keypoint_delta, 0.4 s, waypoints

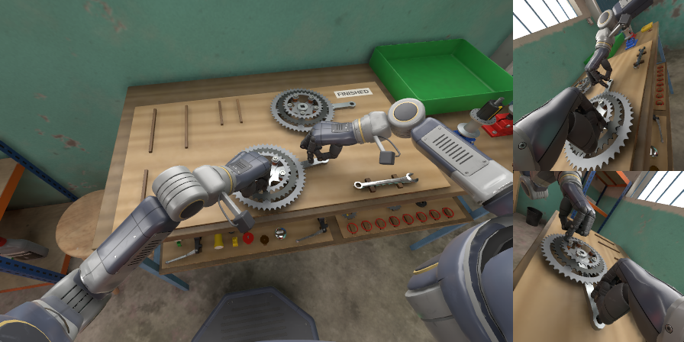R 140 506 383, -34 94 -1, -91 -33 24, 0, tips 21 44 81, 19 37 119, 6 44 74, -10 40 66, -23 39 60. L 20 485 289, 29 94 18, -62 33 -72, 0, tips 21 -44 80, 19 -40 122, 6 -44 74, -10 -40 67, -22 -39 60. Base. Camera 537, 0 83 56, 100 0 0

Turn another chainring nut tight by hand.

R499511501502499499502500499t500500500i498508504m500500500r500500500l500500500 L519501491500500501500500501t500499501i498488504m500500500r500500500l500501500 B500500500
